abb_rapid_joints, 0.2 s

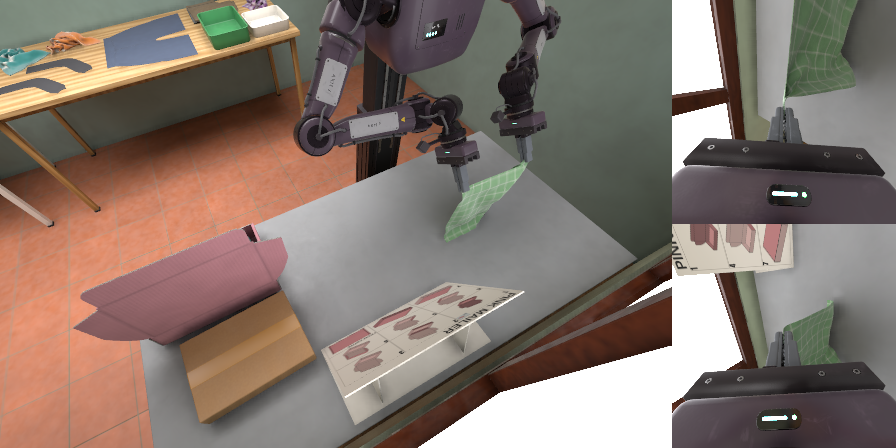R joints 30 40 -84 127 50 -83 -55, 422 -75 238, 64 1 -77, -77 -1 -64, 2. L joints -1 52 -42 135 -1 -73 154, 418 155 237, 64 1 -77, -77 -1 -64, 2. Torso joints 871. Base. Camera 774 -606 885, -52 22 -83, 45 89 -4
T_ROB_R: MoveAbsJ [30.5,40.2,-84.0,126.8,50.3,-82.6,-55.3], vmax, fine, tool0;
T_ROB_R: g_MoveTo 1.7;
T_ROB_L: MoveAbsJ [-0.7,51.6,-41.8,134.6,-1.3,-73.3,154.3], vmax, fine, tool0;
T_ROB_L: g_MoveTo 1.7;
Set_torso [871.2];
Set_base [0.0,0.0,0.0];

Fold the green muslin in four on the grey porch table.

T_ROB_R: MoveAbsJ [31.7,41.2,-89.3,128.0,50.6,-84.0,-51.8], vmax, fine, tool0;
T_ROB_R: g_MoveTo 2.9;
T_ROB_L: MoveAbsJ [-1.6,54.6,-45.9,135.9,1.6,-73.4,155.3], vmax, fine, tool0;
T_ROB_L: g_MoveTo 0.1;
